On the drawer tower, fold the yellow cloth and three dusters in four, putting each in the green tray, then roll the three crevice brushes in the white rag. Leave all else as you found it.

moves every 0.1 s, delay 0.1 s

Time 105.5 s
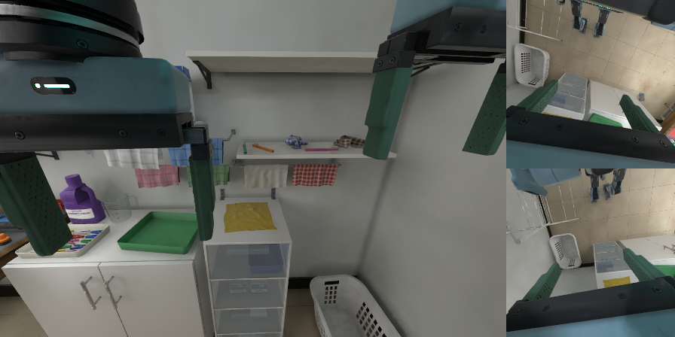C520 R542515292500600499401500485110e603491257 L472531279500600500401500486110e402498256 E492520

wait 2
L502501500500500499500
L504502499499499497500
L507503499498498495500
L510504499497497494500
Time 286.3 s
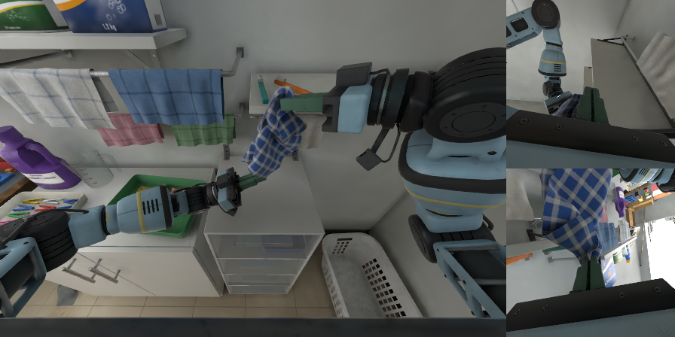C543 R510533324420524554444500417003e595585289 L506585329591460510488500599002e394585283 E500543

hold
hold
hold
hold
hold
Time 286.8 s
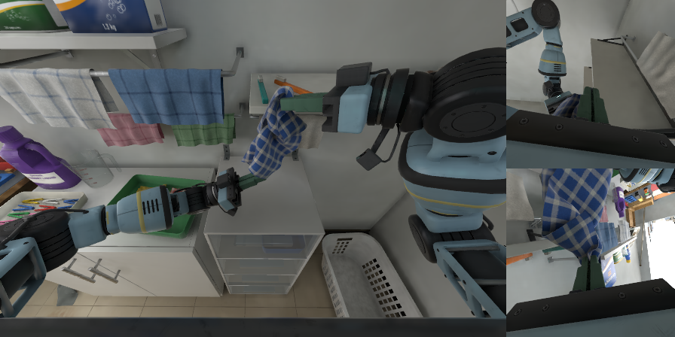C543 R510533324420524554444500417003e595585289 L506585329591460510488500599002e394585283 E500543

hold
hold
R503501500 L496499499501499502500e495494500
R506502500 L491498499503497504500e488491497
R509503500 L486496499505495505500
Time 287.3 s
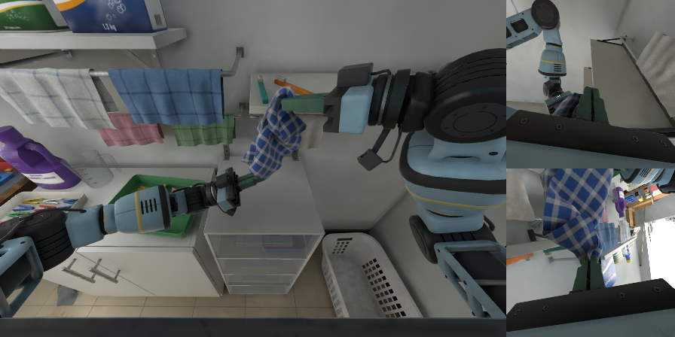C543 R511533324420524554444500417003e595585288 L505585329592462511487498599002e393584282 E500543

R511505499 L483495498507494506500
R513506499 L480493497508493508500
R513507500 L479492498508493508500
R513508500 L480491498508493508500
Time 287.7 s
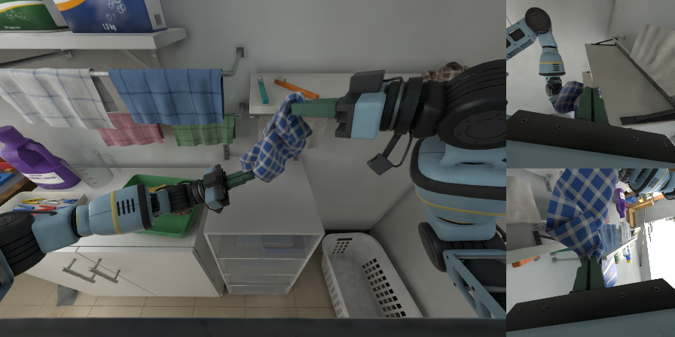C543 R516536324420524554444500417003e599587285 L497582328594470517479486597002e384580278 E500543

R513509501 L482491498509493508500
R512509500 L485491498509492508500
R511509500 L487491498508492508500
R510509500 L489491498508492508500
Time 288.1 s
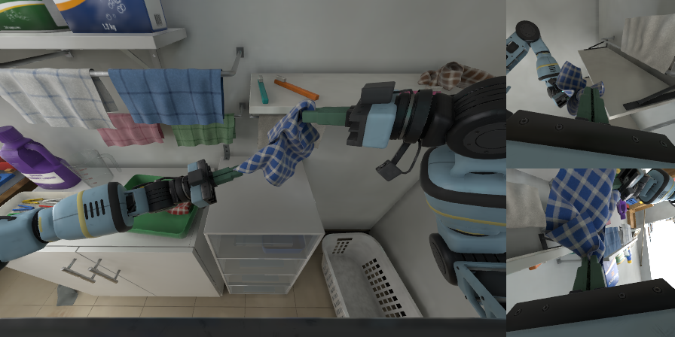C543 R522539324420524554444500417003e603591280 L490578327595479524470471591002e376575272 E500543

R510510500 L491489499508493508500
R509511500 L495489499508494509500
R509511500 L498489499509495510500
R508512501 L498488499509495510500
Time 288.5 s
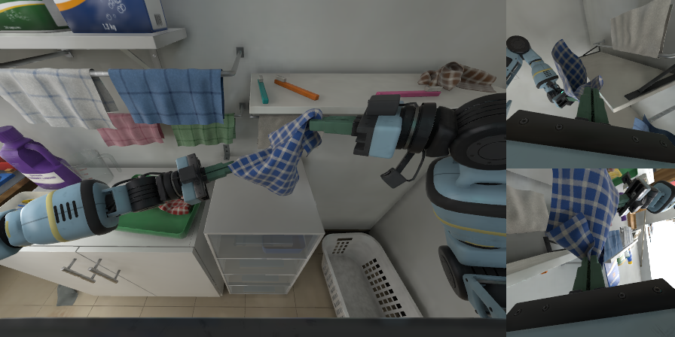C543 R526544324420524554444500417003e607594275 L486574326594488532467457584002e371572267 E500543

R508512501 L498488499509496510500
R508513501e502511487 L499487499508496510500
R508514501 L499486499508496511500
R508514501 L499486499509496511500
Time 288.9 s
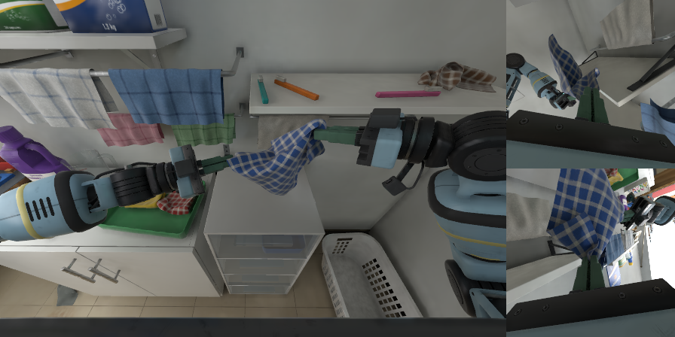C543 R529549325420524554444500417003e609598269 L486569326593498537469441575002e368566267 E500543

R507515501 L499486499509496511500
R507516501 L500485499508496510500
R506516501 L500485499508497510500
R505516501 L500485499509497511500
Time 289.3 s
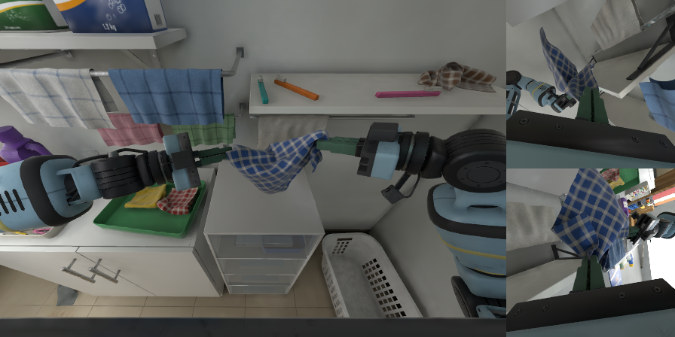C543 R532556325420524554444500417003e610602263 L485562326590507542475428565002e367556267 E500543

R504516502 L500485499509496511500
R503516501 L500485499508496511500
R502516501 L500486498508496511500
R501517501 L501486499508498511500
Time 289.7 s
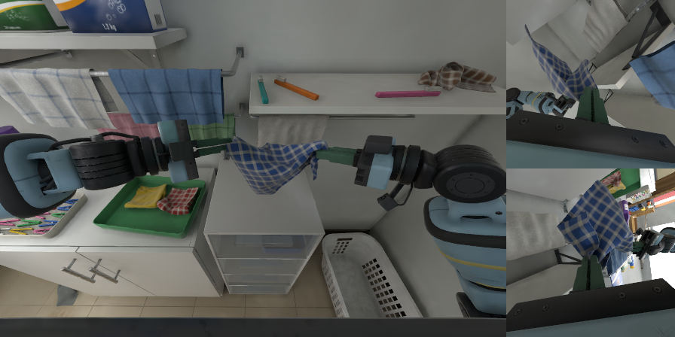C543 R534563325420525554444500417003e611606257 L485556325586516549485417554002e367544268 E500543

R500517501 L502486499507499511500
R500517501 L504485499507499512500e509467501
R500516501 L506486499507499513500
R500517501 L507487499507499513500
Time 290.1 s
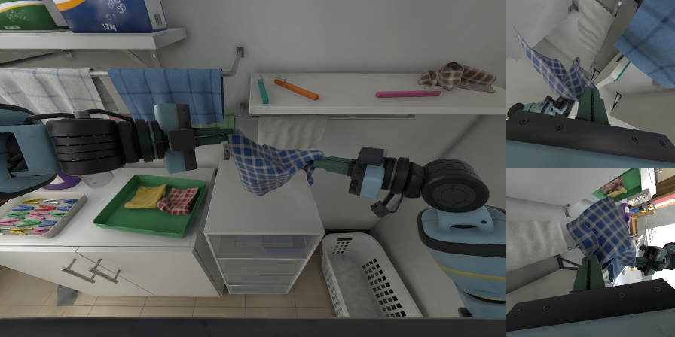C543 R534570326420524554444500417003e611609251 L486550325581525553499410544002e369530268 E500543

R499517501 L508486499507500512500
R499518501 L509486498507500512500
R499519501e493509488 L510486499507499512500
R498517501e493509489 L510488499506499512500
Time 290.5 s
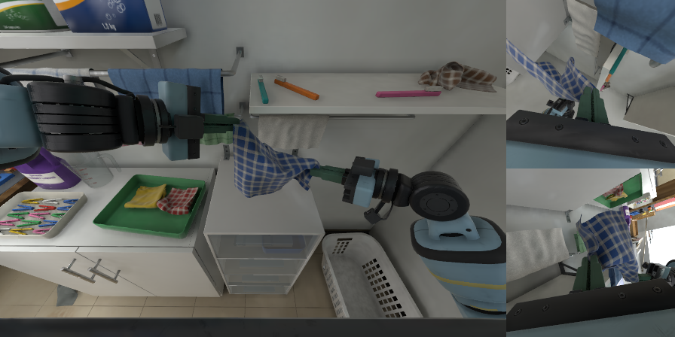C543 R534577326420525554444500417003e610612247 L490544324575534556516408535002e375516267 E500543

R498515501 L510489499506500511500e517475499
R498513501 L508491499505500508500e511485500
R499510501 L506493499503500506500e508491501
L503496499502500503500e506495501
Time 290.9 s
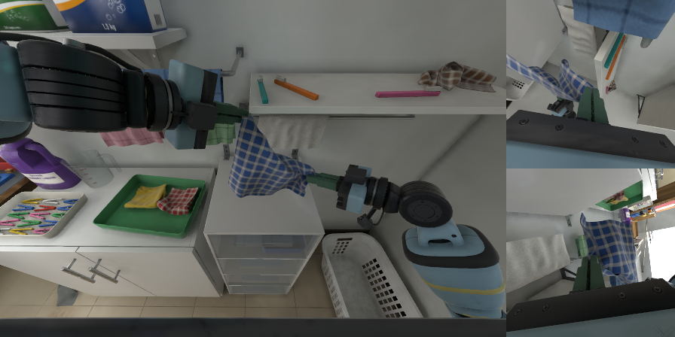C543 R533583327420524554444500417003e607615243 L493540324570540559529408528002e382505267 E500543

Le502498500
R499500500 L500500500500500500500
hold
R500499500
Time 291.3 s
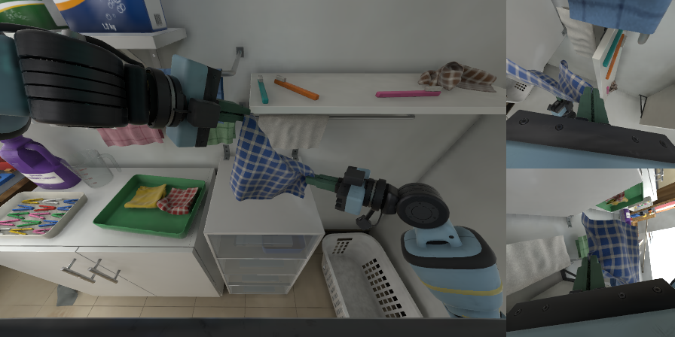C543 R533584327420525554444500417003e607615242 L494539324569541560531409527002e383504267 E500543

hold
hold
hold
hold
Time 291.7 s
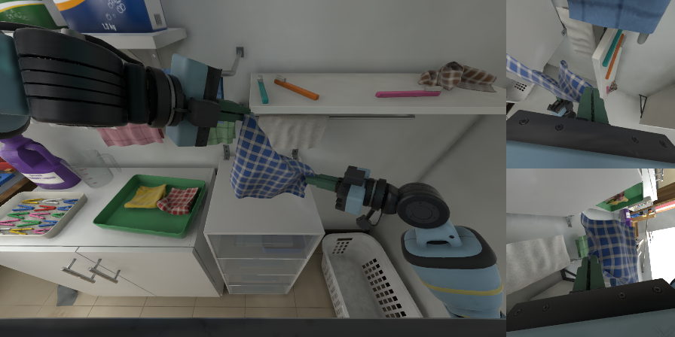C543 R533584327420524554444500417003e607615242 L494539324569541560531409527002e384504267 E500543

R500500500500500500528
hold
hold
hold
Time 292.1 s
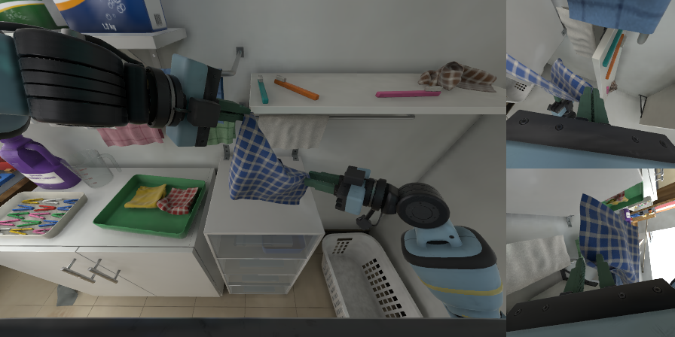C543 R533584327420524554444500417028e607615242 L494539324569541560531409527002e384504267 E500543

hold
hold
hold
hold
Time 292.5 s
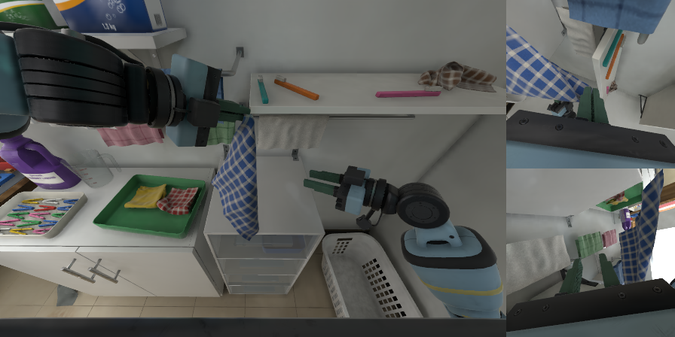C543 R533584327420524554444500417031e607615242 L494539324569541560531409527002e384504267 E500543

hold
hold
R504502498
R509504496501499501503
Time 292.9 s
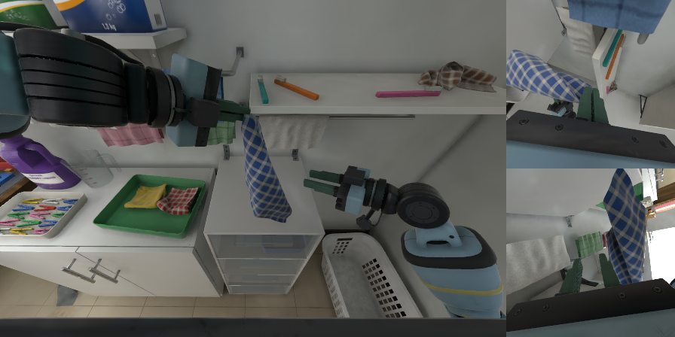C543 R533584327420524554444500417031e607615242 L494539324569541560531409527002e384504267 E500543

R514506493
R517507491501498501500
R519507490501498502500
R519508491501498502500
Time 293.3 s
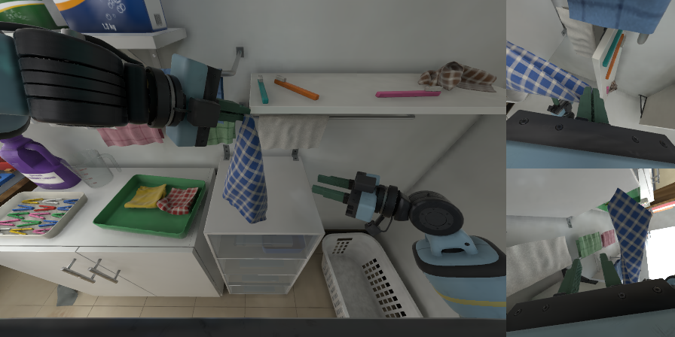C543 R539587324418522553446500416034e610615236 L494539324569541560531409527002e383504267 E500543

R515507492501498501500
R511505495501499500503
R506503498500499500500
R502501499
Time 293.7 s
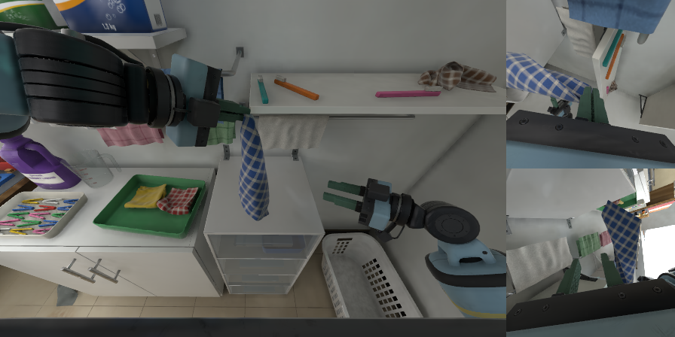C543 R545589321417521552447501415037e613614229 L494539324569541560531409527002e383504267 E500543

hold
hold
hold
hold
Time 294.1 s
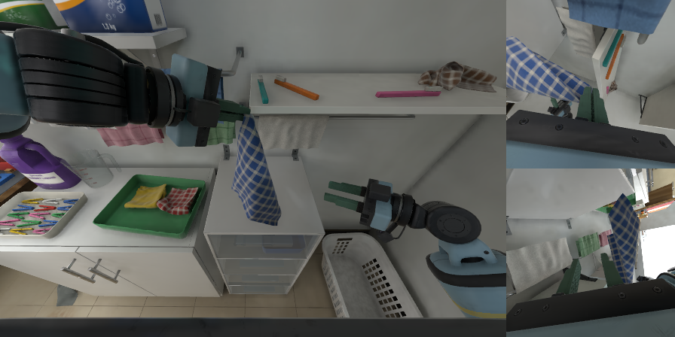C543 R545589321416521551448500415037e613614228 L494539324569541560531409527002e384504267 E500543

hold
hold
hold
hold
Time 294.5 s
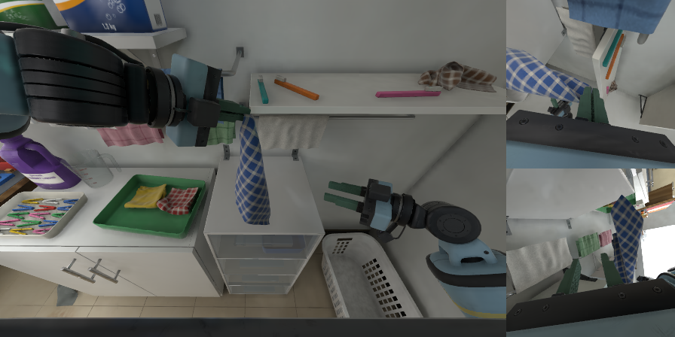C543 R545589321416521551448500415037e613614228 L494539324569541560531409527002e384504267 E500543

hold
hold
hold
hold
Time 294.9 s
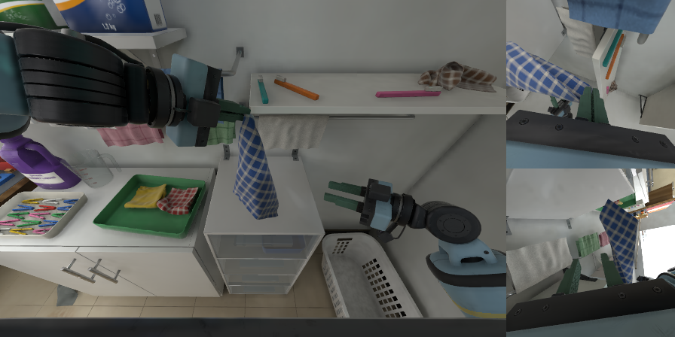C543 R545589321416521551448500415037e613614228 L494539324569541560531409527002e384504267 E500543

hold
hold
hold
hold
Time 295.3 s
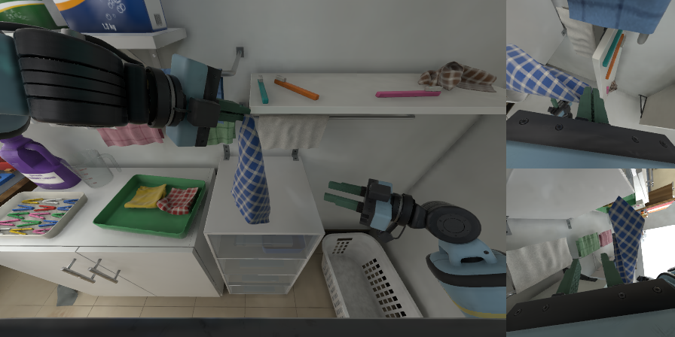C543 R545589321416521551448500415037e613614228 L494539324569541560531409527002e384504267 E500543

hold
hold
hold
hold
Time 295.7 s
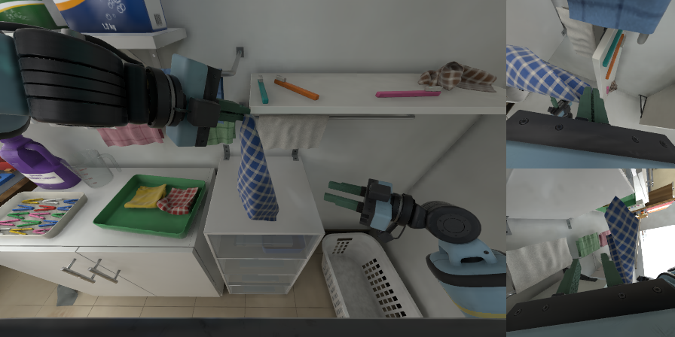C543 R545589321416521551448500415037e613614228 L494539324569541560531409527002e384504267 E500543

hold
hold
hold
hold
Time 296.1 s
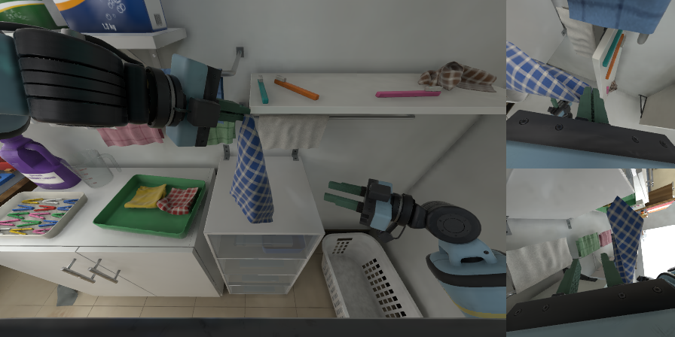C543 R545589321416521551448500415037e613614228 L494539324569541560531409527002e384504267 E500543

hold
hold
hold
hold
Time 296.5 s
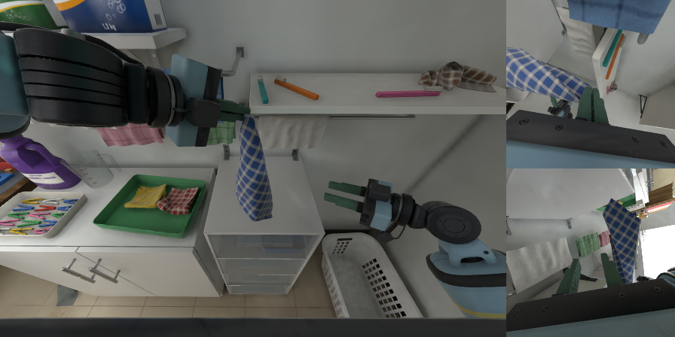C543 R545589321416521551448500415037e613614228 L494539324569541560531409527002e384504267 E500543

hold
hold
hold
hold
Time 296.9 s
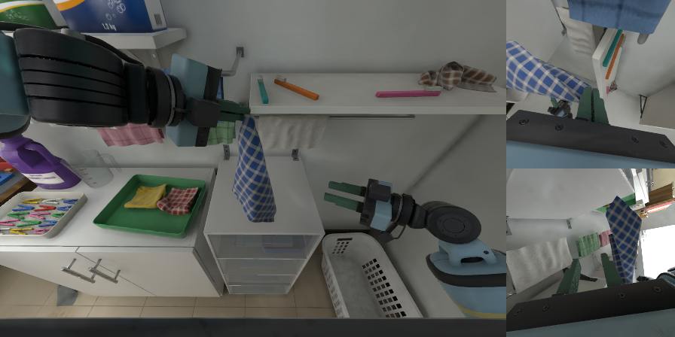C543 R545589321416521551448500415037e613614228 L494539324569541560531409527002e384504267 E500543

hold
hold
hold
hold
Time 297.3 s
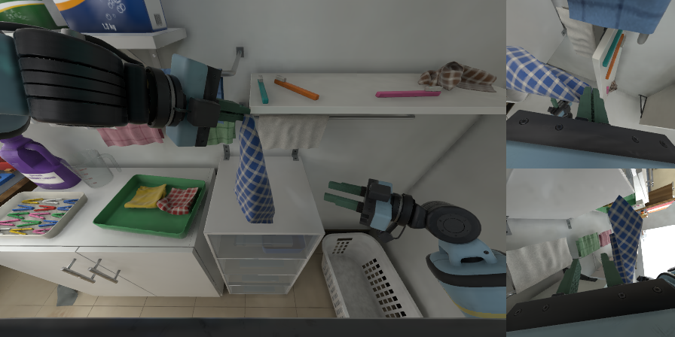C543 R545589321416521551448500415037e613614228 L494539324569541560531409527002e384504267 E500543

hold
hold
hold
hold
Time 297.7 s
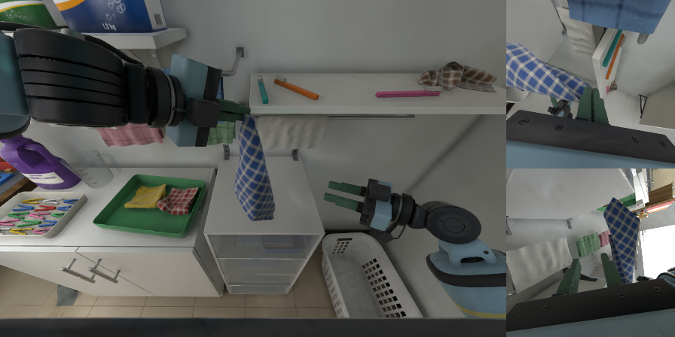C543 R545589321416521551448500415037e613614228 L494539324569541560531409527002e384504267 E500543

hold
hold
hold
hold
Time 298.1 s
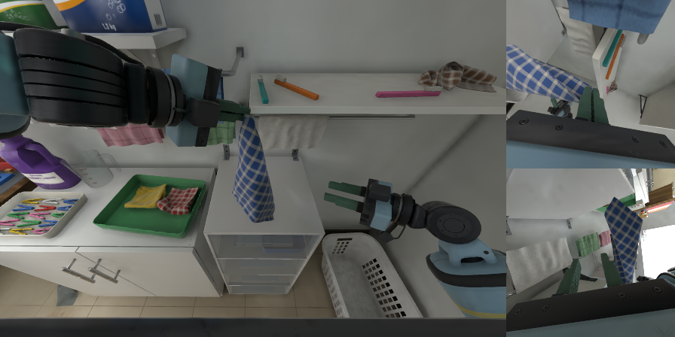C543 R545589321416521551448500415037e613614228 L494539324569541560531409527002e384504267 E500543

hold
hold
hold
hold
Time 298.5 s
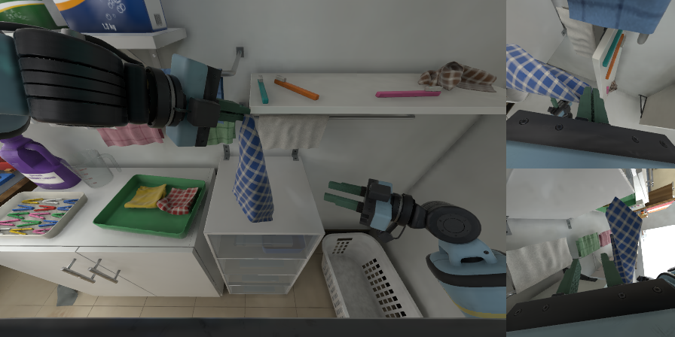C543 R545589321416521551448500415037e613614228 L494539324569541560531409527002e384504267 E500543

hold
hold
hold
hold
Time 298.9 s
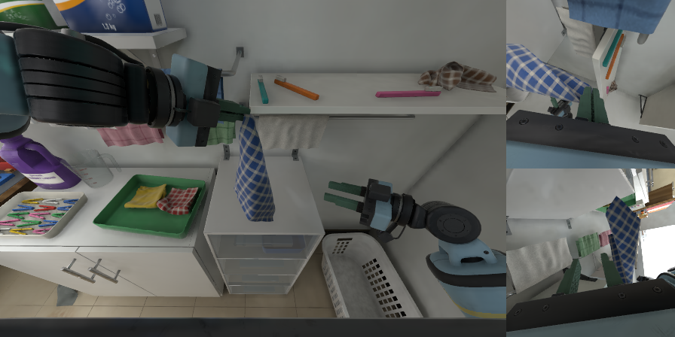C543 R545589321416521551448500415037e613614228 L494539324569541560531409527002e384504267 E500543

hold
hold
hold
hold
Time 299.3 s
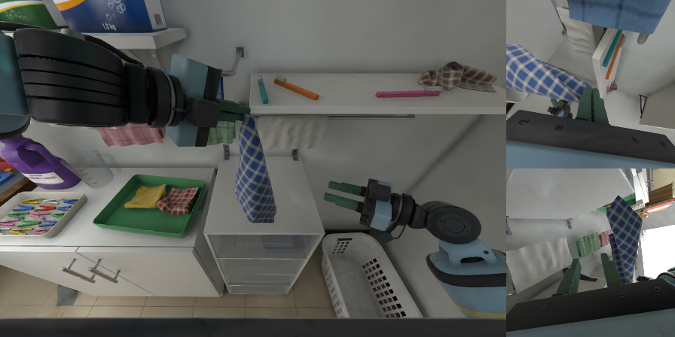C543 R545589321416521551448500415037e613614228 L494539324569541560531409527002e384504267 E500543

hold
hold
hold
hold
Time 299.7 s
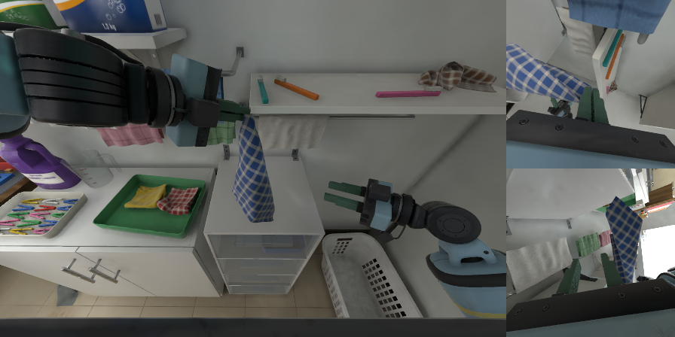C543 R545589321416521551448500415037e613614228 L494539324569541560531409527002e384504267 E500543

hold
hold
hold
hold
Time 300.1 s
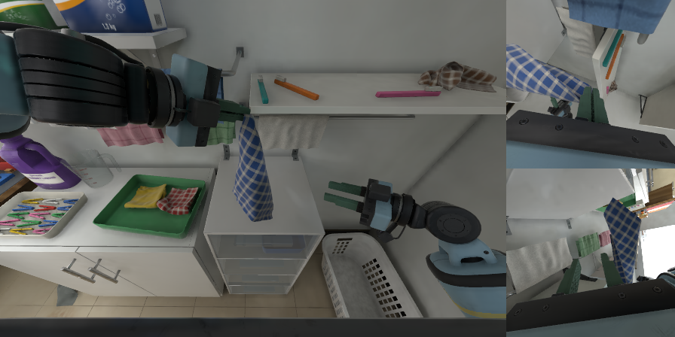C543 R545589321416521551448500415037e613614228 L494539324569541560531409527002e384504267 E500543

R498500502500499501500 L500499499500501501500e499502501
R495500504500497501500 L500499499500503501500e498502500
R492501506501494502500 L500499500499504502500e498499498
R491501507501493502497 L500498500498505502500
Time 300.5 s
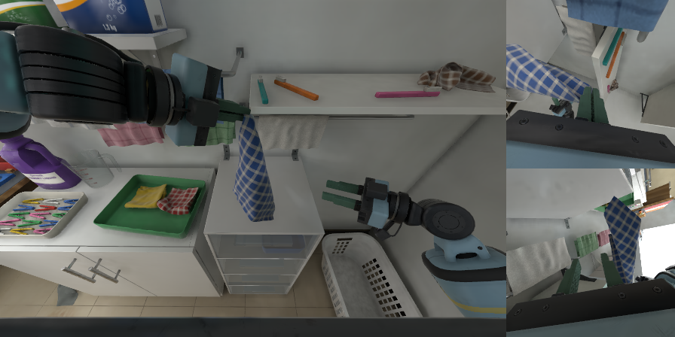C543 R544590322415520548451500413037e612614230 L494540324570542558533409526002e383504268 E500543

R490500508501492503500 L500497499498506503500e501497497
R489500509501491503500 L500497498499507503500
R488501509501491503500 L500497499499507503500
R489500509501491503500 L500497499499507502500
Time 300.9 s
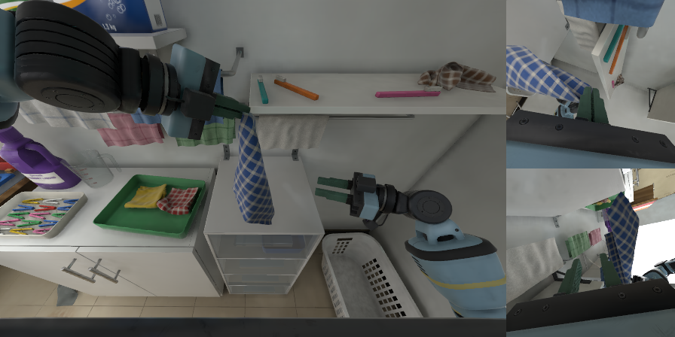C543 R539590326408515537462499407034e609615237 L494539323573547550539411525002e383503266 E500543

R489501509500491503500 L500498498499507503500
R488501509500491503500 L500498498498507503500
R488500509501491502500 L500497499498507503500
R488501509501491502497 L500498499499507503500
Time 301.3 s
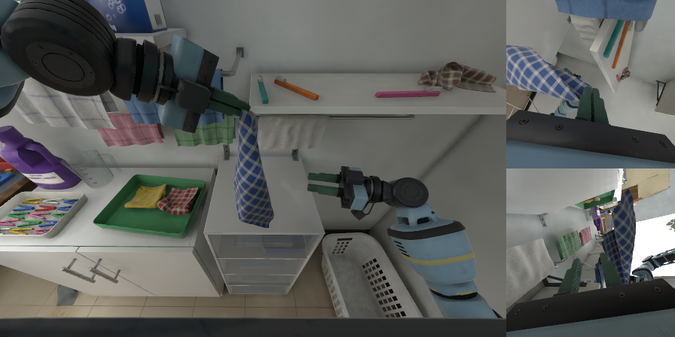C543 R534590329404510525475498403034e604616246 L494537322576551541545414524002e382505267 E500543

R489501509501491503500 L500498498499507503500
R489501509501491503500 L500498498498506503500
R490501509501491503500 L500498499498506502500e501505505
R491500508501492502500 L500498499499506502500
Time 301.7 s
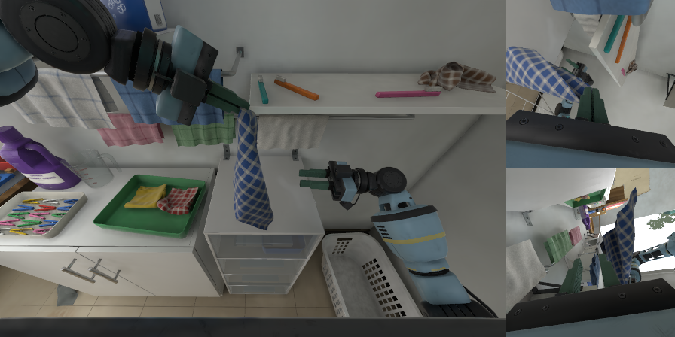C543 R529591333401506511489499401031e599615256 L494536322577555532551416521002e382510271 E500543

R492500506500494502500 L500498499499505502500
R494500504500496501500 L500498499499504502500
R497500502500498501500 L501499499
R499500501
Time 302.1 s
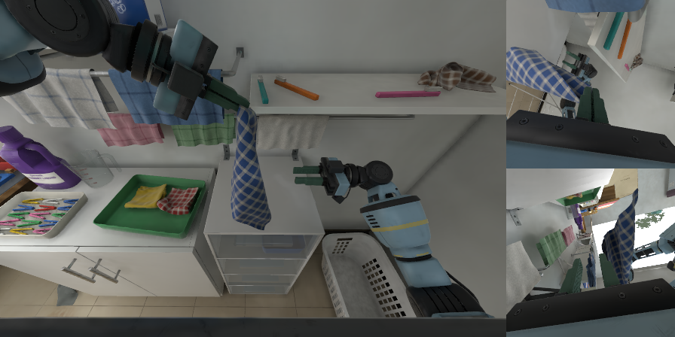C543 R526591335400504503497500400031e595614262 L494536322578557526554418519002e382512272 E500543

hold
hold
hold
hold
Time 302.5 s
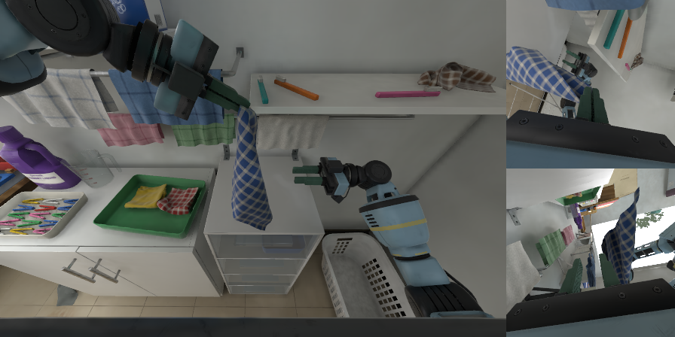C543 R526591336400503503497500400031e594614263 L494536321578557526554418518002e382512273 E500543

hold
hold
hold
hold
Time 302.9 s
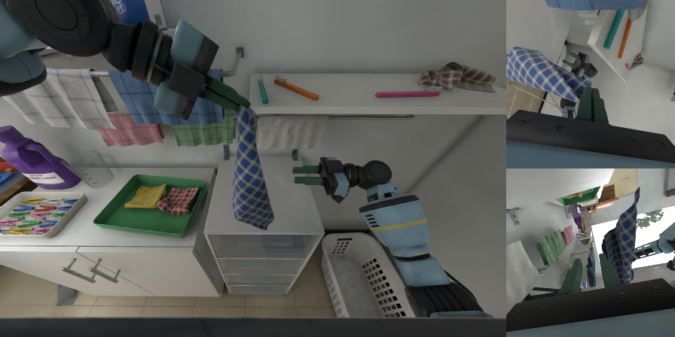C543 R526591336400503503497500400031e594614263 L494536321578557526554418518002e382512273 E500543

hold
hold
hold
hold
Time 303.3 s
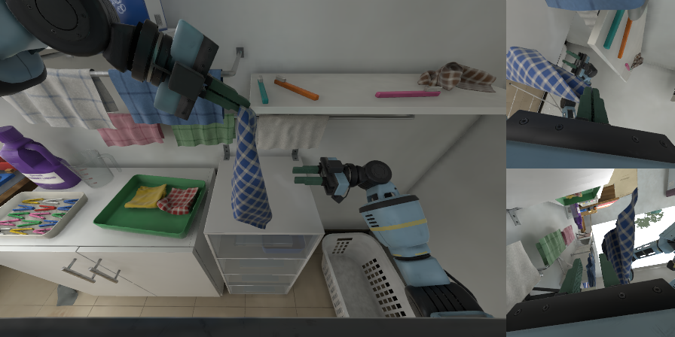C543 R526591336400503503497500400031e594614263 L494536321578557526554418518002e382512273 E500543

hold
hold
L500500501499498501500
L500501501497496501500
L501501501494494502500
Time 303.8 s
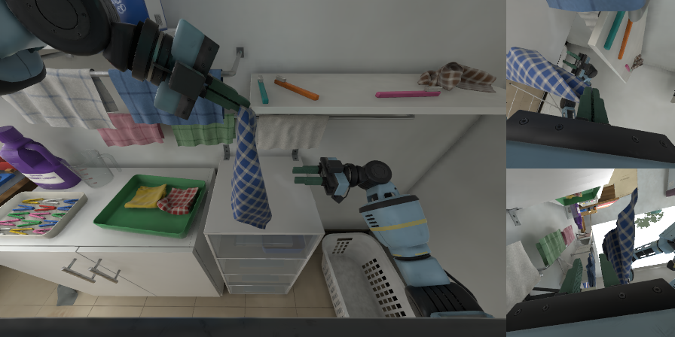C543 R526591336400503503497500400031e594614262 L494536322577558527555419520002e383511273 E500543

L501501501492492503500
L501500501492490504500
L501501501491489504500
L502501501491490504500
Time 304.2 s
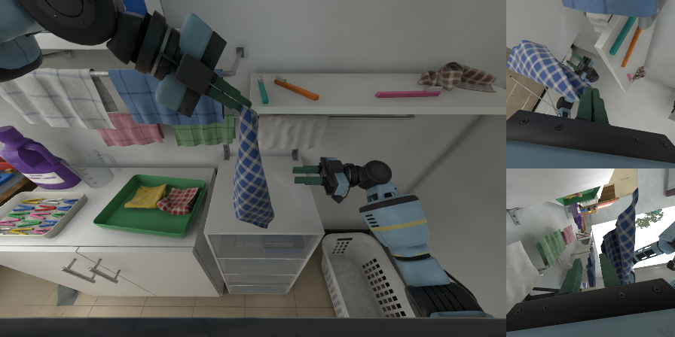C543 R526591336400503503497500400031e594614262 L494536322570565530554424536002e386506272 E500543

L501502501491490504500
L501502501490489504500
L501501501490489504500e513492503
L501501501491490504500
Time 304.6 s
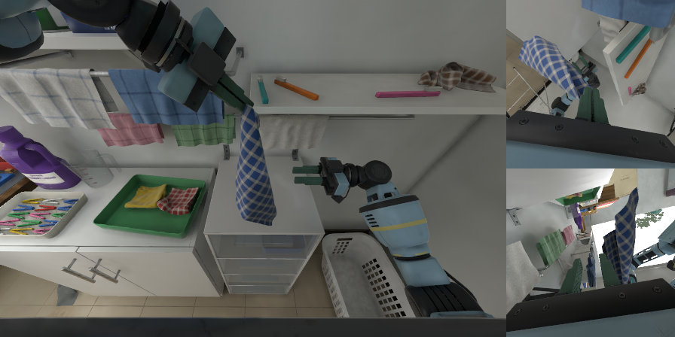C543 R526591336400503503497500400031e594614263 L495537323562573530551434555002e391500271 E500543

L501501501491490503500
L501499500491490503500e511494503
L500500500491490504500e511498506
L500501500491489502500
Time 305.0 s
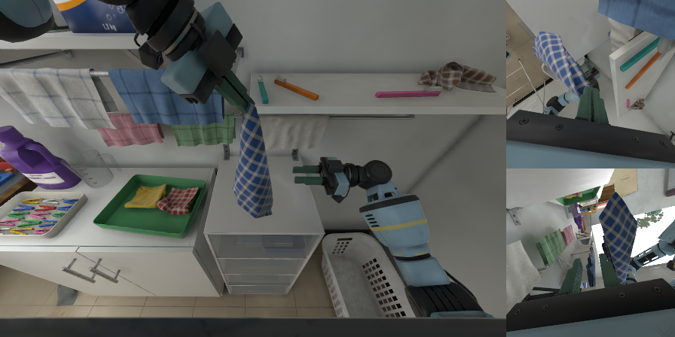C543 R526590336400503503497500400031e594614263 L495537323553580529545445570002e396498273 E500543

L500501500492488500500
L500499500493488499500e505497501
L500500500493488499500e503502504
L500501500493487499500
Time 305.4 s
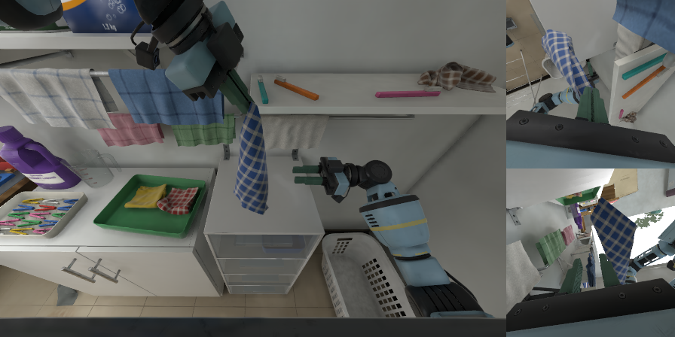C543 R526591336400503503497500400031e594614263 L495537323548583529531453583002e399496274 E500543

L500501500493487498500
L500498499493487498500e503499501
L500500500493488499500
L500501500493488499500e504500503
